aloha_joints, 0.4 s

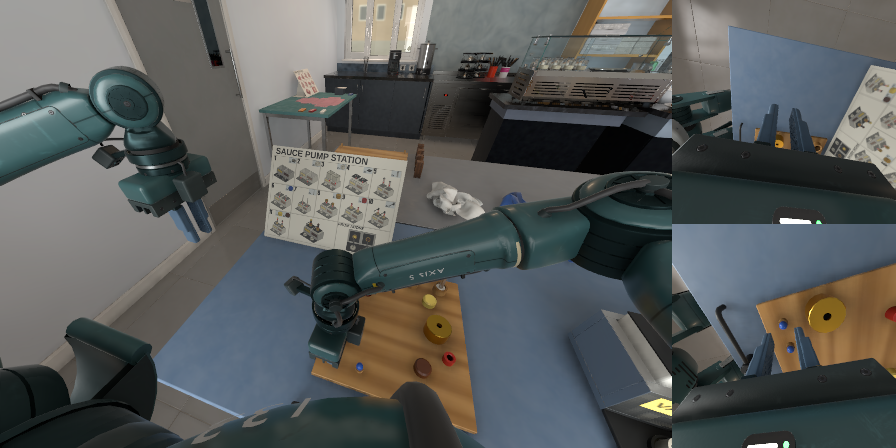R joints 96 -4 -109 106 -89 70 21, 286 81 72, 0 -1 -100, 100 -4 0, 30. L joints 119 83 -98 124 105 -106 -49, 327 352 260, 0 0 -100, 100 -4 0, 17. Torso joints 360. Base. Camera 111 26 520, 74 24 -63, 30 -95 0
[2.084, 1.443, -1.706, 2.157, 1.841, -1.842, -0.862, 0.16, 1.679, -0.062, -1.897, 1.854, -1.557, 1.228, 0.363, 0.27, 0.360, 0.000, 0.000, 0.000]

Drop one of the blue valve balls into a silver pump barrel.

[2.088, 1.440, -1.703, 2.153, 1.845, -1.848, -0.861, 0.16, 1.673, -0.070, -1.909, 1.845, -1.562, 1.218, 0.363, 0.27, 0.358, 0.000, 0.000, 0.000]
